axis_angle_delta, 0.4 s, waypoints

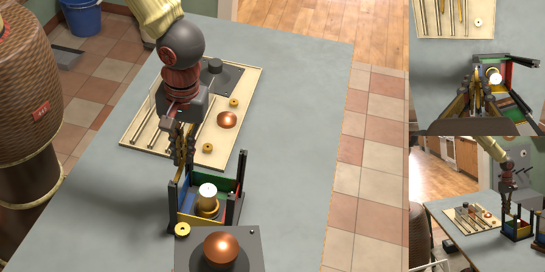R 657 -30 169, 1 1 -100, 97 23 1, 8. Base. Camera 977 -569 881, -31 62 -72, 88 47 2

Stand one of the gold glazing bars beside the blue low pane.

position: 0.0 0.0 -5.4; gripper: 0.0
base: 0.0 0.0 0.0
